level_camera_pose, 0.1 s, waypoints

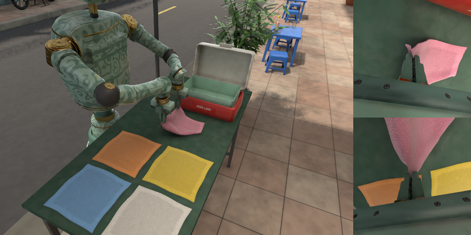R -56 738 988, 1 100 1, 90 0 -43, 4. L 19 760 1161, 0 100 0, 92 0 -40, 3. Base. Camera 854, 1 59 81, 100 -2 0
R486685497501600501590500457004 L505690540500600500592500460003 B500500500

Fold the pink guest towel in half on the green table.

R491671495500600501589500454001 L510675538501600500594499466001
